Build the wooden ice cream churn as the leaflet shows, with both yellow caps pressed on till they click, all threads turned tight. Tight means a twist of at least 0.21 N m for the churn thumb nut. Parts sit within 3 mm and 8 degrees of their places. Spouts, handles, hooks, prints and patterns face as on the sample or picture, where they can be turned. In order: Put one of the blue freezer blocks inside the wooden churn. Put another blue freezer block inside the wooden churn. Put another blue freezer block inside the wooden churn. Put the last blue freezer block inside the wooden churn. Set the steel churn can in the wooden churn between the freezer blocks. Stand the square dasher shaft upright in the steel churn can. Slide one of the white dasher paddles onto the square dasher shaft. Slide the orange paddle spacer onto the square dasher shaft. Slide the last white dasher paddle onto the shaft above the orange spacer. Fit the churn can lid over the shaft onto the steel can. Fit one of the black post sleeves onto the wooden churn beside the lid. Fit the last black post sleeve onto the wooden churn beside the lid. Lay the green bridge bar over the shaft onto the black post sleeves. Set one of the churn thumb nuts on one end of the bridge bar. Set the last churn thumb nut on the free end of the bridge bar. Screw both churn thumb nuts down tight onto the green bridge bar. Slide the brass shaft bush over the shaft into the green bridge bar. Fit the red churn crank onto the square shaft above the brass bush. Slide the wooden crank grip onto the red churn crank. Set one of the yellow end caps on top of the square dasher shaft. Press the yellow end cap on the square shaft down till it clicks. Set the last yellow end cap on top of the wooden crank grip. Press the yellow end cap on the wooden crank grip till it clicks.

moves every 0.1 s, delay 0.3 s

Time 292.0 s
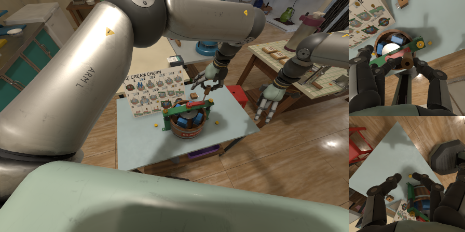C556 R611626350500600500467500406023t500479645i523602629m500520647r477601631e623529281 L541606367494598518597510477018t500520644i523423645m500484646r477423645e481521317

L498505499
L497509499
L497513498
L497516498
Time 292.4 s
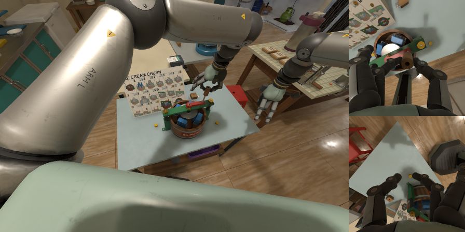C556 R611626350500600500467500406023t500479645i523602629m500520647r477601631e623529281 L540608367494598518597510477018t500520644i523423645m500484646r477423645e481522317

L497518498
L497517498
L497515498
L498512498
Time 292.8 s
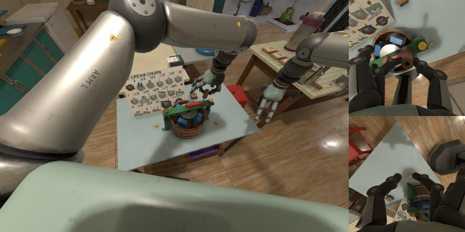C556 R611626350500600500467500406023t500479645i523602629m500520647r477601631e623529281 L540614367494598518597510477018t500520644i523423645m500484646r477423645e481525319

L498508498
L498504498
hold
L498499499
